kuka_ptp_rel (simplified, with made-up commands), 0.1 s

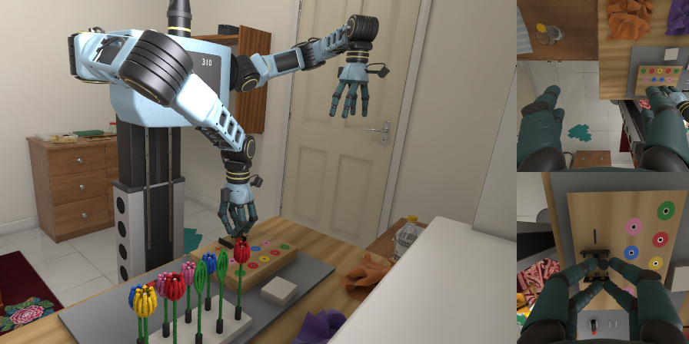R joints 90 9 -124 112 -106 56 -72, 301 9 92, 1 4 -100, 100 -1 1, 13, tips 19 -14 132, 19 16 132, -19 8 130, -19 -8 130. L joints 135 67 -118 108 -70 98 -52, 428 315 405, 0 0 -100, 0 -100 0, 112, tips 19 66 131, 19 -66 131, -19 -66 131, -19 66 131. Torso joints 785. Base. Camera 825 -554 465, -61 74 -27, 76 65 7

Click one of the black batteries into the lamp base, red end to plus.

R: PTP_REL {A1 0.03, A2 0.04, A3 0.02, A4 -0.02, A5 0.07, A6 0.00, A7 -0.09}
R: GRIP(12.8)
